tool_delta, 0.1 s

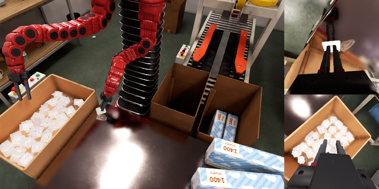R -600 705 605, 2 89 -45, -96 -11 -26, 30. L -262 956 728, -39 91 -15, 36 0 -93, 7. Camera 1731, 0 75 67, 100 0 0

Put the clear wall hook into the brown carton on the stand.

R500500500 L481530468504497496498
